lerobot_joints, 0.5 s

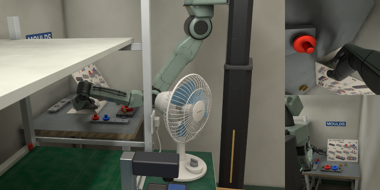R joints -24 29 77 -55 -88 -35, 692 33 867, -1 -96 -30, 86 15 -50, 12, tips 19 34 149, 21 78 150, 8 52 90, -13 48 79. Torso joints 581. Base. Camera -149 1437 1371, 33 -90 -27, -94 -33 -3
{"j1.pos": -23.8, "j2.pos": 28.6, "j3.pos": 77.0, "j4.pos": -55.4, "j5.pos": -87.5, "j6.pos": -35.1, "grip.pos": 11, "thumb_x.pos": 19.4, "thumb_y.pos": 34.0, "thumb_z.pos": 149.0, "index_x.pos": 20.7, "index_y.pos": 78.2, "index_z.pos": 149.9, "middle_x.pos": 8.1, "middle_y.pos": 52.1, "middle_z.pos": 89.6, "ring_x.pos": -13.4, "ring_y.pos": 48.3, "ring_z.pos": 79.3, "t1.pos": 581.0, "forward.pos": 0.0, "left.pos": 0.0, "turn_left.pos": 0.0}

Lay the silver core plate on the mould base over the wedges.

{"j1.pos": -25.3, "j2.pos": 29.7, "j3.pos": 75.9, "j4.pos": -55.8, "j5.pos": -88.9, "j6.pos": -34.4, "grip.pos": 10, "thumb_x.pos": 19.2, "thumb_y.pos": 33.9, "thumb_z.pos": 149.0, "index_x.pos": 20.6, "index_y.pos": 78.1, "index_z.pos": 149.8, "middle_x.pos": 8.0, "middle_y.pos": 52.2, "middle_z.pos": 89.8, "ring_x.pos": -13.4, "ring_y.pos": 48.2, "ring_z.pos": 78.6, "t1.pos": 581.0, "forward.pos": 0.0, "left.pos": 0.0, "turn_left.pos": 0.0}
